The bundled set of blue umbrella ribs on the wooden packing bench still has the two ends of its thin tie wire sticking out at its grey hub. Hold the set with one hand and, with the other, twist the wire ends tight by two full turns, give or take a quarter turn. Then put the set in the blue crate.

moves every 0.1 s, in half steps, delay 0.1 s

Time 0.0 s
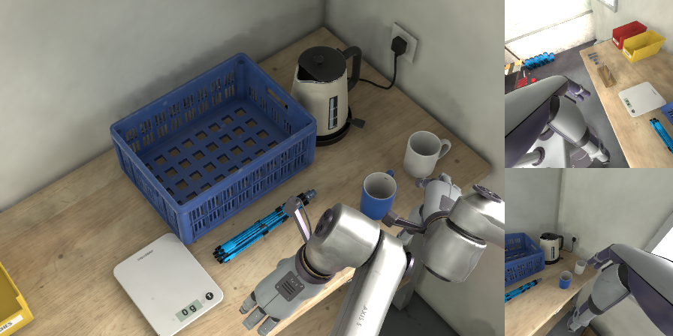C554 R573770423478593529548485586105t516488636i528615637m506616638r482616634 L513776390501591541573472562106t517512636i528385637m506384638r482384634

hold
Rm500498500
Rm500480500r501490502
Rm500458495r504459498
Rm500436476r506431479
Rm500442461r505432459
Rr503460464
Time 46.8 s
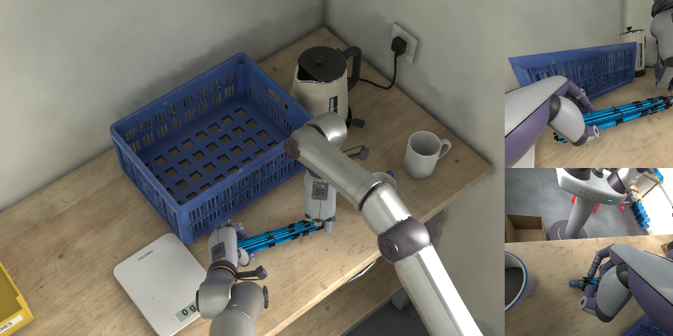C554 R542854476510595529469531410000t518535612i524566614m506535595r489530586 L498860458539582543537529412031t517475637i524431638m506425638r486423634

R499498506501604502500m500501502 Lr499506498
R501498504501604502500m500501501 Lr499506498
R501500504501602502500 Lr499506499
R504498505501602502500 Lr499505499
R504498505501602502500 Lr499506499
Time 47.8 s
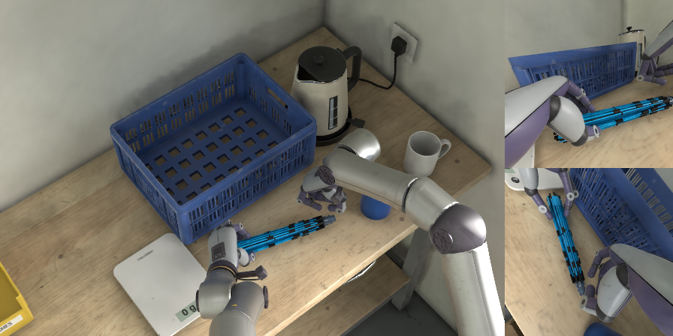C554 R544854476525595481422532554000t517536613i524566614m505537598r489531588 L498860458539582543537529412031t517475637i524431638m506425638r486423634

R503498498502590499500 Lr499506499
R503498498502584499500 Li498522491r499505499
R503500498502568499500 Lr499506499
R502500499503548500500 Lr499506498
R500500500500528500500 Lr499506498
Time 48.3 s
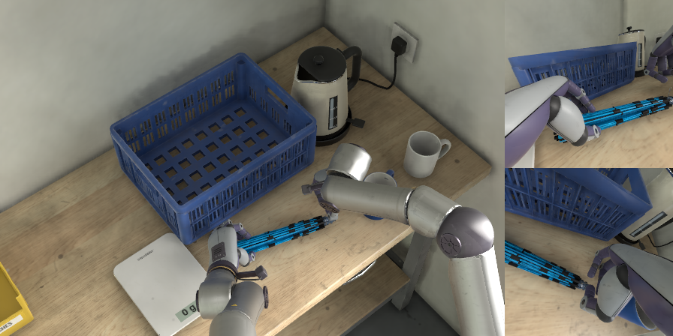C554 R544853476505595469485531594000t517536613i524566614m506537598r489531588 L498860458539582543537529412031t517475637i524431638m505425638r486423634

R500500500500510500500 Lr499506498
Lr499506498
Lr499506499
Lm500511496r499506499
Lr499506499
Lr499506498
R501502502500490500500 Lr499506498
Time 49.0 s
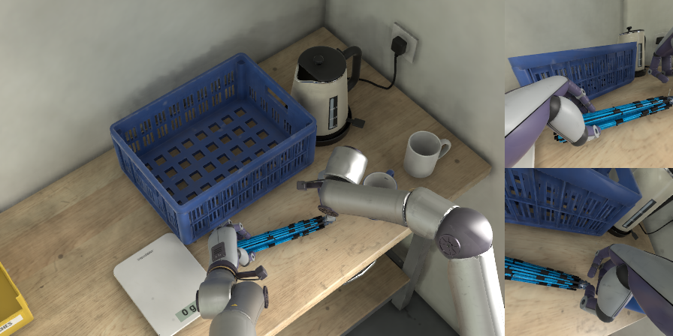C554 R544854476501595469497531595000t517536613i524566614m506537598r489531588 L498860458539582543537529412031t517475637i524431638m506425638r486423634

R500506503500474500500 Lr499506498
R500510503500476500500 Lr499506498
R498514501 Lr499506498
R500516500 Lr499506498
R500516500t500501500 Lr499505499
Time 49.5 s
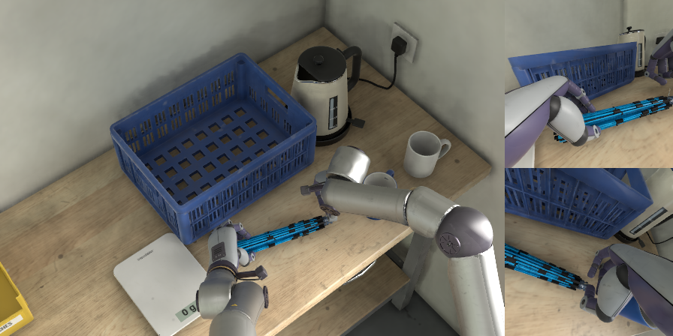C554 R544856476505595470484531594000t517536613i524566614m505537598r489531588 L498860458539582543537529412031t517475637i524431638m505425638r486423634

R500512500t500505500i499496500 Lr499505499
Lr499505499
Ri499496500 Lr499506498
Rt500502500i499496500 Lr499506498
Ri499496500 Lr499506498
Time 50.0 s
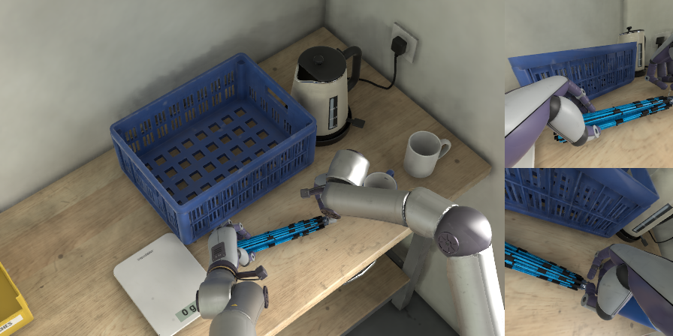C554 R544858476505595470484531594000t517540613i524562614m506537598r489531588 L498860458539582543537529412031t517475637i524431638m505425638r486423634

R500500500i499496500 Lr499505499
Rt500498499i500500501 Lr499505499
Rt501500499i500500499m500499499r500500499 Lr499505499
Rt501505498i500496497m500498495r500499495 Lr499506498
Rt501508497i500493496m500498495 Lr499506498
Rm500498495r500499495 Lr499506498
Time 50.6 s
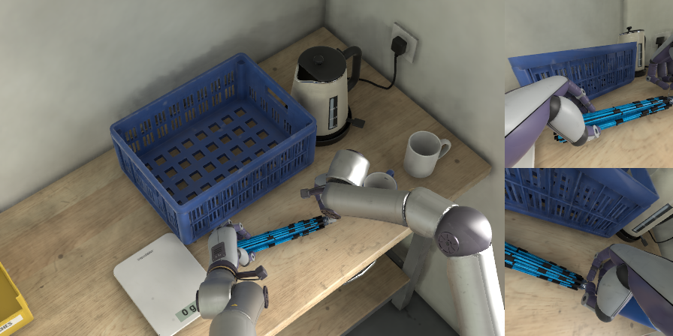C554 R544858476505595470484531594000t518541612i524557613m506536597r489530586 L498860458539582543537529412031t517475637i524431638m505425638r486423634

Rm500498495r500499495 Lr499505499
Rt501507496i500495497m500498495r500499495 Lr499505499
R500500500500490500500i500494496m500498495r500499495 Lr499505499
R498500501500478500500t501507495m500499495r500499495 Lr499505499
R498502501500462500500t501508495m500499495r500499495 Lr499506499
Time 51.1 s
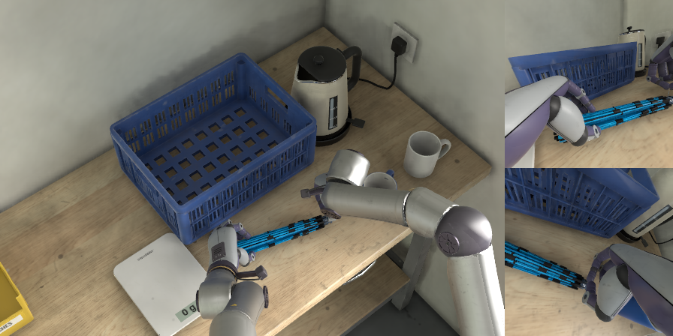C554 R544858476506595470481531593000t518543613i523556613m505532589r489529578 L498860458539582543537529412031t517475637i524431638m505425638r486423634

R498502501499446498500m500499495r500500495 Lr499506499
R496500501499430498500m500499495r500500495 Lr499506498
R496502501500420500500 Lr499506498
R496502501500410500500t501507496i500494496m500501497 Lr499506498
R496502498499404498500 Lr499505499
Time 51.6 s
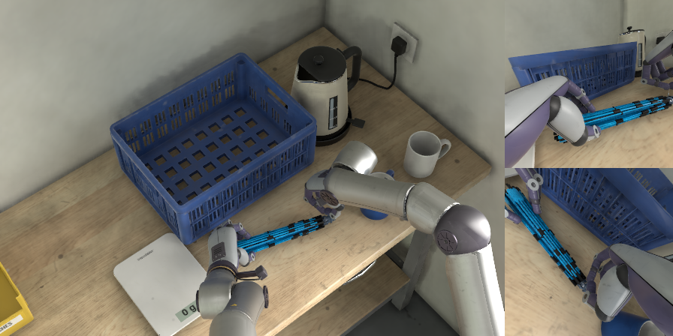C554 R544858477521595478435531569000t518544612i523555612m505531581r489528571 L498860458539582543537529412031t517475637i524431638m506425638r486423634

R496502498499402498500 Lr499505499
R496502498499400498500 Lr499505499
R496502495497396500500 Lr499506498
R498502494497394500500 Lr499506498
R498504494499394498500 Lr499506498
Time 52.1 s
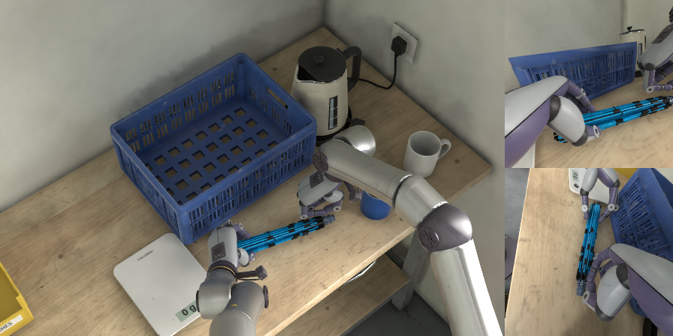C554 R543858477531595504406531488000t518544612i523555613m505532579r489528570 L498860458539582543537529412031t517475637i524431638m505425638r486423634

R500504493499394498500 Lr499505499
R502504493499394498500 Lr499505499
R504504495499394498500 Lr499505499
R504504495499398496500 Lr499506498
R504504495499400496500 Lr499506498
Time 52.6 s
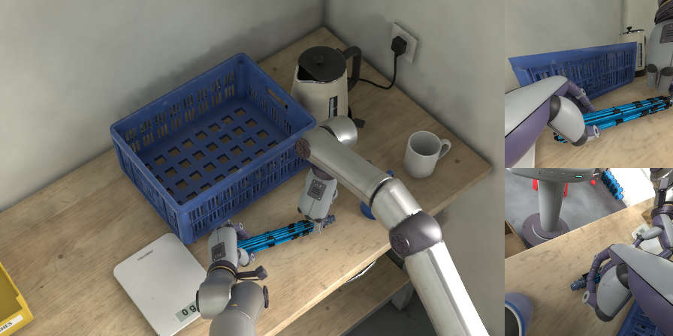C554 R542858477512595528459531414000t517543612i523555612m505532579r489528570 L498860458539582543537529412031t517475637i524431638m505425638r486423634

R505502496500410497500 Lr499506499
R506502498500424497500 Lr499505499
R506502498500440497500 Lr499505499
R504502499500456497500 Lr499506498
R503502500500472497500 Lr499506498
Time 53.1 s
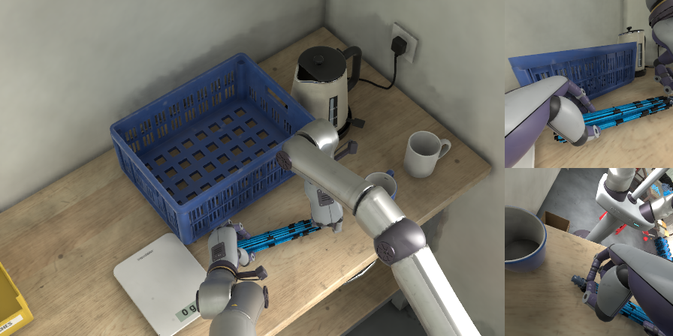C554 R542858476489595529531531410000t517543612i523555612m505532579r489528570 L498860458539582543537529412031t517475637i524431638m506425638r486423634

Lr499506498
R501502502502496499500 Lr499505499
Lr499505499
Lr499505499
R501502502500502500500t501504498i500497498 Lr499506498
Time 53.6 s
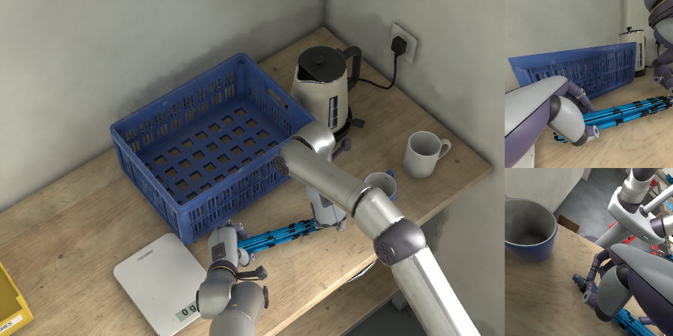C554 R542858476486595528543531415000t517543612i523555612m505532579r489528570 L498860458539582543537529412031t517475637i524431638m505425638r486423634

Rt500501500i500499500 Lr499506498
R503500500t500499500i500501500 Lr499506499
R501498502502504499500t500498501i500502500 Lr499505499
R500492500502512499500t500497500i500503500 Lr499505499
R500484500500522500500t500496501i500504500m500500501r500500501 Lr499506498
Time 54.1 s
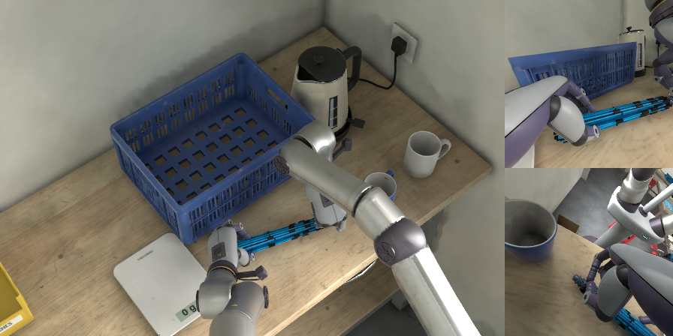C554 R542857476486595528542531415000t517542612i524556612m505532579r489528570 L498860458539582543537529412031t517475637i524431638m506425638r486423634

R498482501500540500500t500493500i501509501m500501509r500501509 Lr499506498
R497488502500562500500t500496500m500502513r500501512 Lr499506498
R497490502500580500500m500502513r500501512 Lr499505499
R498490504500592500500i500502501m500503510r500502509 Lr499505499
R498490507501600502500 Lr499505499
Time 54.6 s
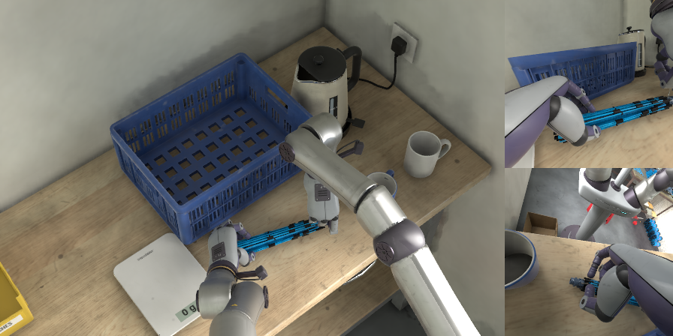C554 R542854476501595531499531405000t517536613i524565614m506534591r489529582 L498860458539582543537529412031t517475637i524431638m506425638r486423634

R499488506500602503500t500499500m500502504r500501503 Lr499506498
R499486506500602503500r500501502 Lr499506498
R499488506501600502500 Lr499506499
R501488504501602502500 Lr499505499
R504488505501600502500 Lr499505499
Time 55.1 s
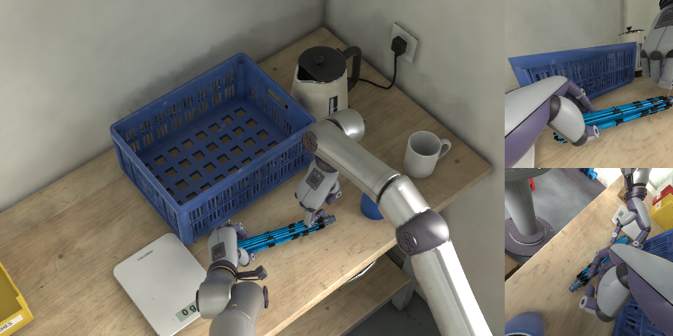C554 R542851477526595518421531447000t518536613i524566614m505536598r489531588 L498860458539582543537529412031t517475637i524431638m506425638r486423634

R504486505501600502500 Lr499506498
R504486505501602502500 Lr499506498
R504486502501602502500 Lr499506498
R504488502501600502500 Lr499505499
R503488500501598502500 Lr499505499
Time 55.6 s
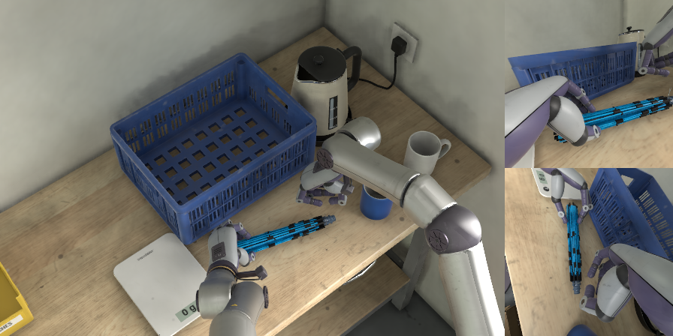C554 R543847477529595488411532534000t518535613i524566614m505536598r489531588 L498860458539582543537529412031t517475637i524431638m506425638r486423634

R504488499503590500500 Lr499505499
R504490499502574499500 Lr499506499
R502494499502554499500 Lr499506498
R500500500502532499500 Lr499506498
R500500500500514500500 Lr499506498
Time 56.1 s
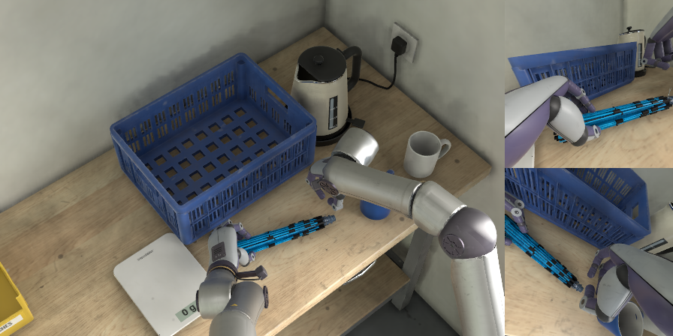C554 R544845476513595472460531586000t518535613i524566614m506536598r489531588 L498860458539582543537529412031t517475637i524431638m505425638r486423634

Lr499505499
Lr499505499
Lr499505499
Rt500500501i500502502m500500501 Lr499506499
Rt502494510i501510513m500506510r500501505 Lr499506498
Rt503480521i502527524m500519524r500510522 Lr499506498
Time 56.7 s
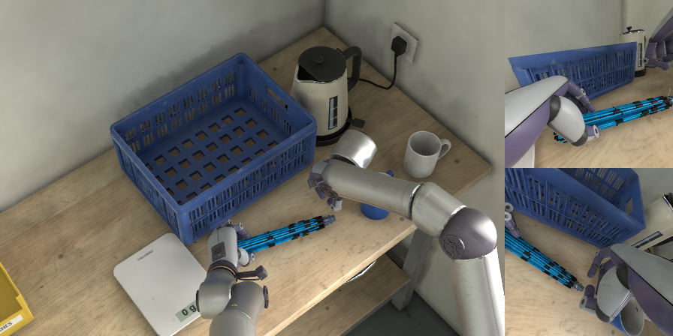C554 R544845476511595471465531588000t518535614i525567616m506536599r489531588 L498860458539582543537529412031t517475637i524431638m505425638r486423634

Rt499463522i503541520m500558537r497538542 Lr499506498
Rt497463513i503536509m500564529r495570540 Lr499505499
Rt499473502i502521499r495565523 Lr499505499
Rt499487498i501508498m500527501r497539505 Lr499505499
Rm500514499r498520498 Lr499506499
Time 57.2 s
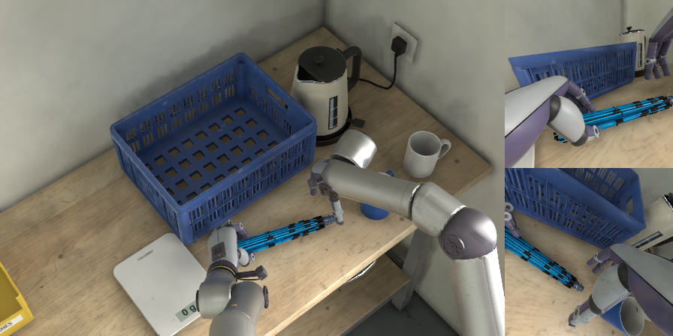C554 R544845476511595471465531588101t518491637i528613638m506604639r484601636 L498860458539582543537529412031t517475637i524431638m506425638r486423634

Rr499512498 Lr499506498
Lr499506498
R499500498500498503500t500509501i500495501m500494500r500496499 Lt501478494i500513496m500506498r499503499
R496500498502496509500t500511501i499490501m500488500r501489500 Lt500498500i500501500m500501500r500501500
R495498496501494514500t500513500i499488500m500488500r501489500 Lt500501500i500499500m500499500r500499500
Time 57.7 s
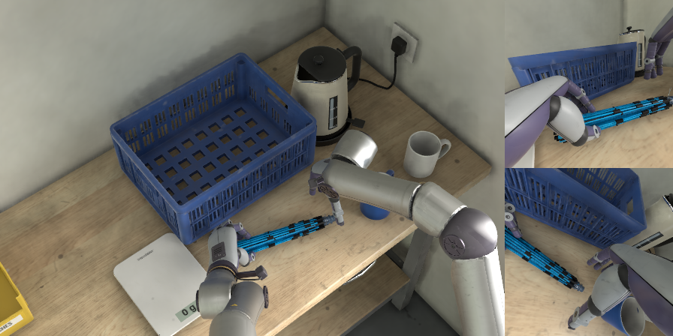C554 R543845476510595471463530588102t517493637i528611638m505612638r483611634 L498860458539582543537529412032t517476637i524431638m506425638r486423634

R491496494500492523500t499511500i499490500m500488500r501489500 Lt500501500i500498500m500498500r500498500
R488498494502490529500t499512500i499490500m500488500r501489500 Lt500501500i500498500m500498500r500497500
R490498493504490532500t500507500i499489500m500488500r501489500 L500502500t500502500i500498500m500497500r500497500
R488498491507492532500t500505500i499490500m500495500r500496500 L498496497t499506500i501489500m500492500r499493500
R488500491510496533500t500504500i500497500m500496500r500495500 L491484492502498499500t499509499i502482499m500487499r499489500
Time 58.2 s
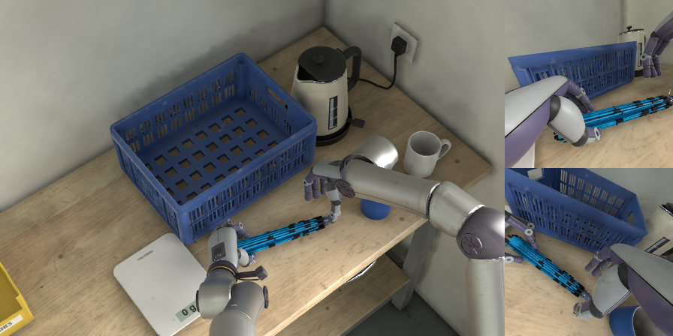C554 R540844474489596474450518585067t516509637i526593638m505592638r484594634 L498860458539582543537528412039t517479637i524427638m505421638r486419634

R488500491512498533500t500501500m500499500 L484468482503498500500t500509500i502482499m500488500r499488500
R490500490514500532500t500506500i500498500m500497500 L478454471504496502500t500505500i501491500m500494500r499494500
R488502487519504528500t500501500i500500499m500499500 L472444459504496502500i500498500m500499500r500499500
R485504486524508525500t500507500i500496500m500497500 L465436446504494499500
R486504488522508519500t500499500i500499500m500501500 L465442446504494499500
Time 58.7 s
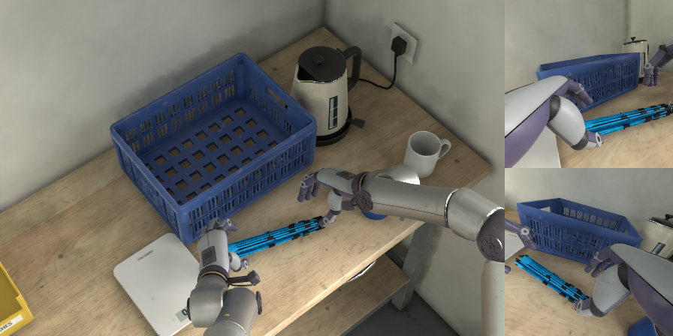C554 R535844472462592488449490586059t516514637i526590638m506589638r485590634 L492849450537581547540532414063t516488637i526409638m506409638r485408634

R489504488518508511500m500501500 L474454455503496500500
R488506491514510505500 L480468463500496500500
R490506493514510502500 L481472464502496499500
R487508490517510500500 L478466457503496500500
R485512486520514497500 L471458442503494500500
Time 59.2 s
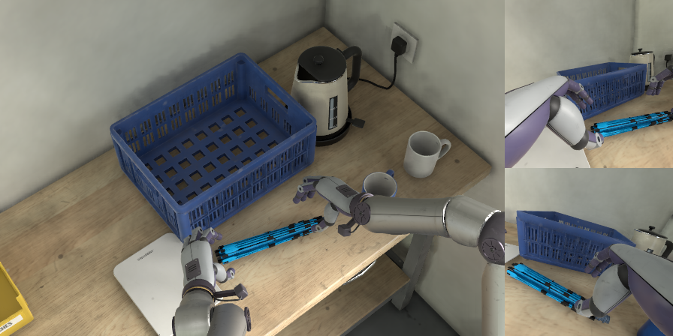C554 R532846470454589507458471586059t516513637i526589638m505590638r485590634 L485838438535579551544534417063t516488637i526409638m505409638r485409634

R485518486524518492500 L467454432503492500500
R486522488524520485500 L469458431503492500500
R487526490520518483500 L473466438503494500500
R488532494511514484500 L477474450503494500500
R492536499503508488500 L483480460502494499500
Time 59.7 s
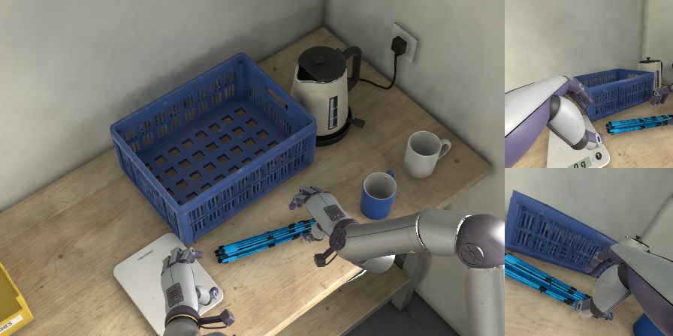C554 R529851468467589532468458585059t516513637i526589638m505590638r485590634 L476827421530577556550537421063t516488637i526409638m506409638r485409634

R492538503498502491500 L488484467500496500500
R494532505496500495500 L490490477500498500500
R495524504 L496496491
R497516502499500498500 L499498498
hold
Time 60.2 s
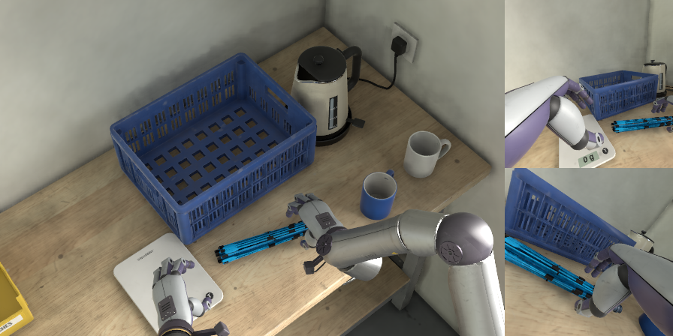C554 R527860469473591532468461586059t516513637i526589638m506590638r485590634 L474824415529577557552538423063t516488637i526409638m505409638r485409634

hold
R500500500
hold
Rt500505500i500495500m500495500r500495500
hold
Rt500505500i500495500m500495500r500495500
Rt500504500i499494500m500495500r500494500
Rt500504500i499494500m500495500r500494500
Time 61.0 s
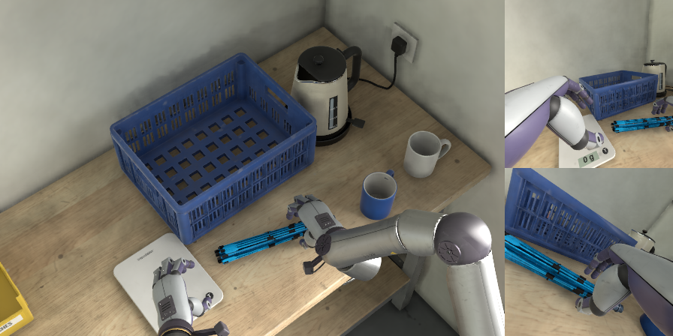C554 R527860469474591531468461586050t516518637i525584638m506585638r485585634 L474824415529577557552537423063t516488637i526409638m505409638r485409634

Rt500504500i499494500m500495500r501494500
Rt500504500i499494500m500495500r501494500
Rt500504500i499494500m500495500r501494500
Rt500504500i500497500m500495500r501494500
Rt500499500i500499500m500498500r501494500
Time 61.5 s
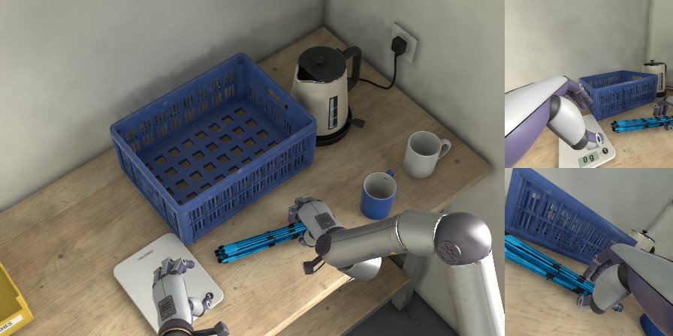C554 R527860469474591531468461586037t517522637i525576638m505577638r486576634 L474824415529577557552537423063t516488637i526409638m505409638r485409634

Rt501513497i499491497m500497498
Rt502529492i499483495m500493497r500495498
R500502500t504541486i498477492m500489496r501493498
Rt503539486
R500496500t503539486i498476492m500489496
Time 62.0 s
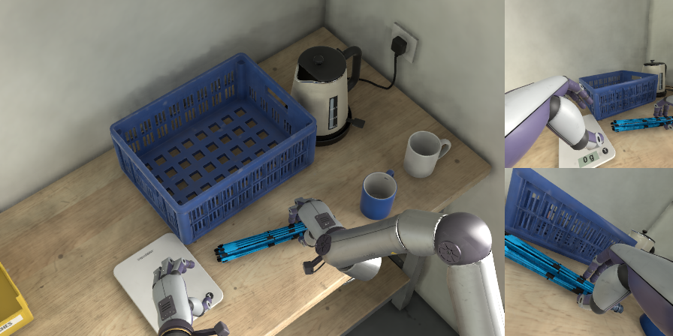C554 R527860469474591532468461586033t517525637i524574638m505575637r486572634 L474824415529577557552537423063t516488637i526409638m506409638r485409634

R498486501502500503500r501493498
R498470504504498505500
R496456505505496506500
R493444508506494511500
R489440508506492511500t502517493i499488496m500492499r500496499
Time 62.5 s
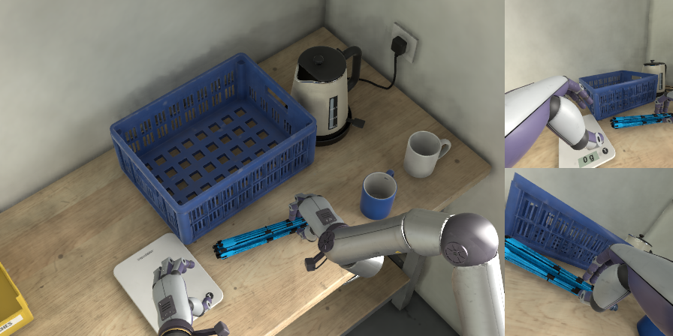C554 R527854470470590533468458585000t518548630i523559634m505567635r487567633 L474823415529577557552538423063t516488637i526409638m505409638r485409634

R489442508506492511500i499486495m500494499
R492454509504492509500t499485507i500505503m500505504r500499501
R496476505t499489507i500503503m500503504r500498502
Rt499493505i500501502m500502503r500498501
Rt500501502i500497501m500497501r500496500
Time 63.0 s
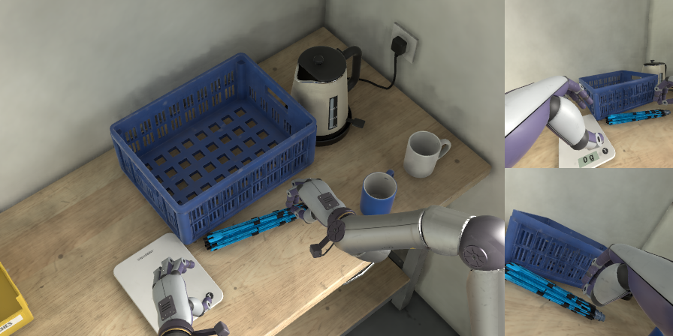C554 R524841472461585534466452581006t516541636i523563638m506565637r487563634 L474824415529577557552537423063t516488637i526409638m505409638r485409634

Rt500505500i500495500m500496500r500495500
Rt500505500i499495500m500496500r500495500
R500500500t500497500i500502500m500501500r500504500
Rt500490500i501510500m500508500r499508500
Rt500484500i501516500m500514501r499514500
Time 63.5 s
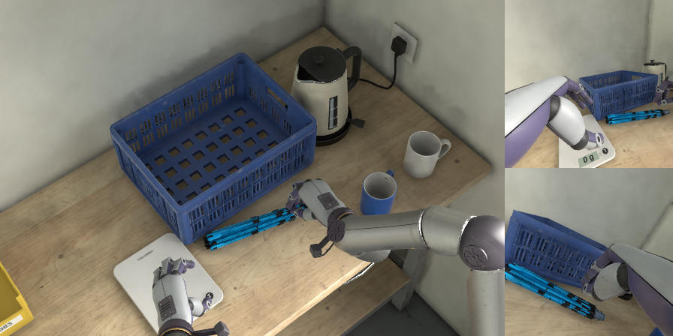C554 R524841472461585534466452581000t516544637i523558638m505561637r488558634 L474824415529577557552537423063t516488637i526409638m505409638r485409634

Rt500482500i502518500m500515500r499515500
Rt500486500i501513500m500512500
Rm500507500r499510500
hold
hold
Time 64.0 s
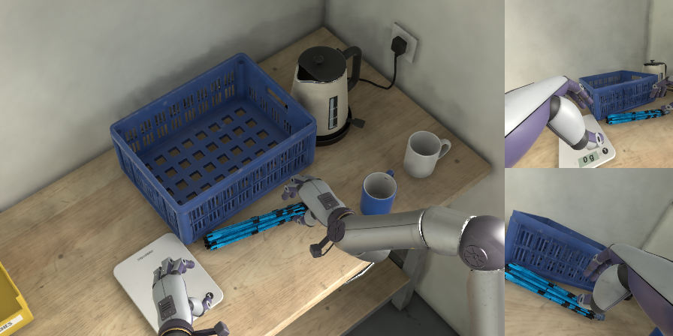C554 R524841472461585534466452581040t516523637i525580638m506580638r486578634 L474824415529577557552537423063t516488637i526409638m506409638r485409634

Rr500501500
hold
Rt500499500i500501500m500501500
R493506508499502498500t500494500i501507500m500507500r499506500
R488514517496504495500t500491500i501509500m500509500r499509500
R485530524493504490500
